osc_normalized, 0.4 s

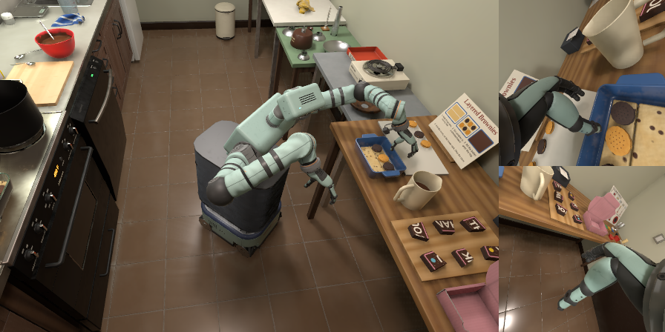R 499 -256 1041, 0 0 -100, 100 0 0, 81, tips 13 -10 103, 18 89 104, 3 90 105. L 665 219 959, 0 0 -100, -99 -12 0, 58, tips 13 -4 105, 18 -75 105, 3 -75 105. Base. Camera 636 -908 1858, -36 55 -75, 81 59 4

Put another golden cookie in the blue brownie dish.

[0.001, 0.003, 0.000, 0.000, 0.000, 0.000, -1.00, 0.000, 0.000, 0.000, 0.000, 0.000, 0.000, 0.000, 0.000, 0.000, 0.178, 0.515, 0.022, 0.000, 0.000, 0.000, -0.46, 0.000, 0.000, 0.000, 0.000, 0.000, 0.000, 0.000, 0.000, 0.000, 0.000, 0.000, 0.000]
